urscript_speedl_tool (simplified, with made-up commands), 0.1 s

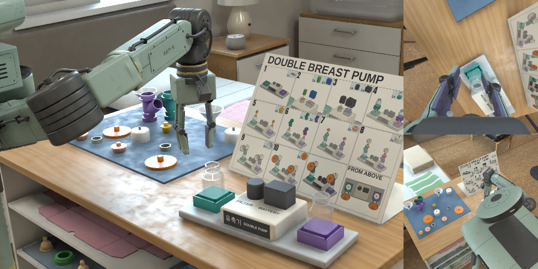R -38 485 1242, 0 100 0, 95 0 31, 45. Base. Camera 634, -2 35 93, 100 5 0

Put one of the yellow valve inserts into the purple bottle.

speedl(in_tool([0.216, -0.081, 0.015, 0.00, 0.00, 0.00]), a=5)
rq_move(164)
set_base([0.000, 0.000, 0.00])
